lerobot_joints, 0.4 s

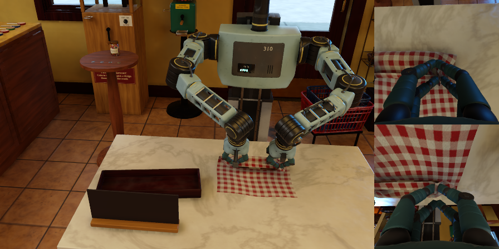R joints 88 14 -105 65 -63 95 -42, 444 -66 908, -50 -1 -87, 1 -100 0, 0, tips 19 -7 131, 19 8 131, -19 5 132, -19 -5 131. L joints 79 18 -90 67 105 -102 -39, 444 82 908, -50 -1 -87, 0 100 -1, 0, tips 19 3 131, 19 -7 132, -19 -2 129, -19 13 129. Torso joints 704. Base. Camera 1441 -95 1606, -86 -12 -50, -14 99 0
{"right_j1.pos": 88.1, "right_j2.pos": 13.9, "right_j3.pos": -104.8, "right_j4.pos": 65.1, "right_j5.pos": -62.8, "right_j6.pos": 95.1, "right_j7.pos": -41.7, "right_grip.pos": 0, "right_thumb_x.pos": 18.7, "right_thumb_y.pos": -7.2, "right_thumb_z.pos": 131.0, "right_index_x.pos": 18.6, "right_index_y.pos": 7.6, "right_index_z.pos": 131.3, "right_middle_x.pos": -18.6, "right_middle_y.pos": 5.0, "right_middle_z.pos": 131.7, "right_ring_x.pos": -18.6, "right_ring_y.pos": -4.5, "right_ring_z.pos": 131.5, "left_j1.pos": 79.1, "left_j2.pos": 18.3, "left_j3.pos": -89.7, "left_j4.pos": 67.4, "left_j5.pos": 104.7, "left_j6.pos": -102.1, "left_j7.pos": -39.3, "left_grip.pos": 0, "left_thumb_x.pos": 18.6, "left_thumb_y.pos": 2.7, "left_thumb_z.pos": 131.3, "left_index_x.pos": 18.6, "left_index_y.pos": -6.6, "left_index_z.pos": 132.5, "left_middle_x.pos": -18.6, "left_middle_y.pos": -1.7, "left_middle_z.pos": 128.9, "left_ring_x.pos": -18.6, "left_ring_y.pos": 13.1, "left_ring_z.pos": 129.3, "t1.pos": 703.5, "forward.pos": 0.0, "left.pos": 0.0, "turn_left.pos": 0.0}

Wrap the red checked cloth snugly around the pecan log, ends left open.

{"right_j1.pos": 90.0, "right_j2.pos": 15.8, "right_j3.pos": -105.8, "right_j4.pos": 67.4, "right_j5.pos": -68.8, "right_j6.pos": 88.7, "right_j7.pos": -42.0, "right_grip.pos": 47, "right_thumb_x.pos": 18.7, "right_thumb_y.pos": -35.5, "right_thumb_z.pos": 131.1, "right_index_x.pos": 18.6, "right_index_y.pos": 36.0, "right_index_z.pos": 130.4, "right_middle_x.pos": -18.6, "right_middle_y.pos": 33.2, "right_middle_z.pos": 131.3, "right_ring_x.pos": -18.6, "right_ring_y.pos": -33.2, "right_ring_z.pos": 131.0, "left_j1.pos": 80.4, "left_j2.pos": 20.6, "left_j3.pos": -90.2, "left_j4.pos": 70.0, "left_j5.pos": 98.3, "left_j6.pos": -96.2, "left_j7.pos": -39.7, "left_grip.pos": 44, "left_thumb_x.pos": 18.6, "left_thumb_y.pos": 32.9, "left_thumb_z.pos": 131.0, "left_index_x.pos": 18.6, "left_index_y.pos": -33.1, "left_index_z.pos": 131.4, "left_middle_x.pos": -18.6, "left_middle_y.pos": -36.5, "left_middle_z.pos": 130.6, "left_ring_x.pos": -18.6, "left_ring_y.pos": 35.7, "left_ring_z.pos": 131.5, "t1.pos": 703.5, "forward.pos": 0.0, "left.pos": 0.1, "turn_left.pos": 0.0}
